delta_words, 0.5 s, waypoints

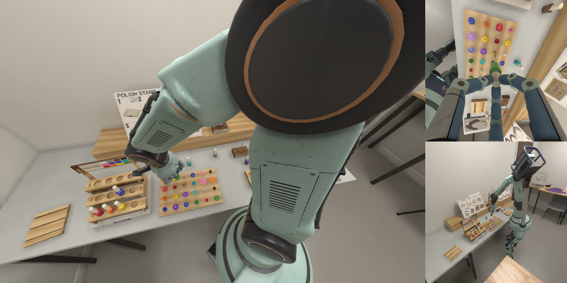R -158 513 284, 3 97 24, 12 -24 96, 11, tips 0 -14 145, 12 7 145, -11 6 145. Base. Head -43 49. Camera 1557, 0 75 66, 100 0 0

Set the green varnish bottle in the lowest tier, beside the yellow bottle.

R left 159 down 59 near 59 ccw 6 tipleft 1 close 11t500507497i490494495m506497497 B500500500 E501500
